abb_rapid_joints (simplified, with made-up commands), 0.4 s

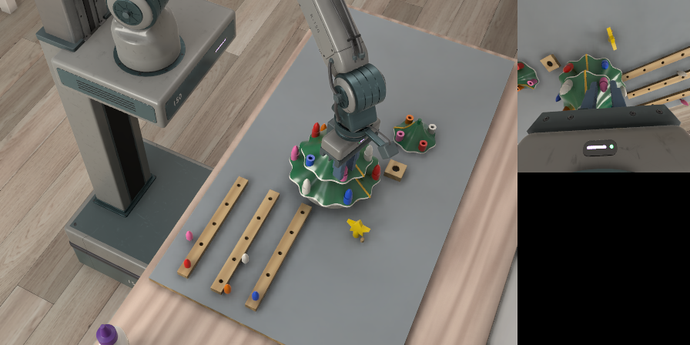R joints -10 40 -34 92 26 55 -14, 597 -128 144, 0 0 -100, -33 -94 0, 23. Torso joints 574. Base. Camera 786 -860 1155, -27 52 -81, 89 46 0
MoveAbsJ [-9.8,40.4,-34.0,92.2,25.8,55.4,-13.5], v10, fine, tool0;
g_MoveTo 23.1;
Set_torso [574.3];
Set_base [0.0,0.0,0.0];

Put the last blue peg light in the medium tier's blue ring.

MoveAbsJ [-10.0,39.6,-34.3,91.9,25.2,56.4,-13.2], v10, fine, tool0;
g_MoveTo 27.7;
